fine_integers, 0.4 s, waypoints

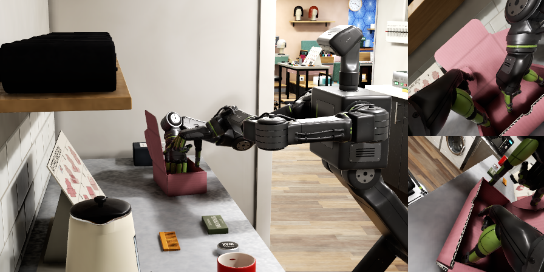R 567 -171 12, 2 1 -100, -6 100 1, 74, tips 15 -14 122, 15 105 124, 6 44 74, -10 40 66, -21 39 60. L 574 -76 119, 37 -5 -93, -92 10 -38, 72, tips 16 12 123, 16 -105 124, 6 -43 74, -10 -40 66, -22 -39 60. Base. Camera 815 1769 576, -17 -97 -20, -99 17 0
56702,-17143,1230,-941,31173,93,7387,1460,-1429,12155,1493,10509,12379,624,4407,7398,-963,4006,6628,-2141,3895,5976,57440,-7582,11872,-19059,21320,-4229,7178,1553,1246,12289,1586,-10521,12391,642,-4343,7415,-953,-4043,6613,-2157,-3881,5952,0,0,0

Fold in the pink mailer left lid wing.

56605,-17333,-468,-931,31318,-82,5926,1237,-703,12324,1693,9107,12679,626,4380,7461,-1018,4032,6605,-2118,3893,5972,55453,-7660,12198,-19075,21323,-4210,7334,1549,1255,12286,1562,-11111,12135,644,-4343,7406,-956,-4056,6611,-2138,-3927,5877,2,7,1
